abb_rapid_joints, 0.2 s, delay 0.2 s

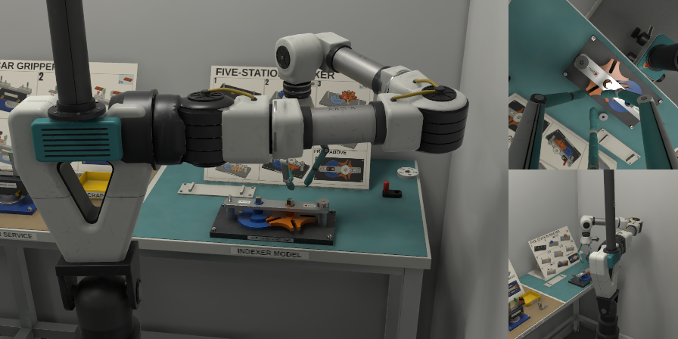R joints 88 93 -78 124 -86 96 121, 338 -380 99, 0 0 -100, -2 100 0, 33, tips 0 -23 199, 20 12 199, -20 12 199. Torso joints 314. Base. Camera -999 -286 766, 90 0 -43, -1 -100 -2
MoveAbsJ [88.4,92.5,-77.6,124.2,-86.3,96.0,120.8], vmax, fine, tool0;
g_MoveTo 33.2;
Set_thumb [0.0,-23.0,199.3];
Set_index [19.9,11.9,199.1];
Set_middle [-19.6,11.7,199.3];
Set_torso [313.8];
Set_base [0.0,0.0,0.0];

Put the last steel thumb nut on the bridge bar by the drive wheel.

MoveAbsJ [83.5,79.1,-78.5,120.6,-91.2,92.4,67.0], vmax, fine, tool0;
g_MoveTo 33.7;
Set_index [20.2,12.2,199.2];
Set_middle [-20.2,11.9,199.1];
Set_base [0.2,-0.1,0.0];
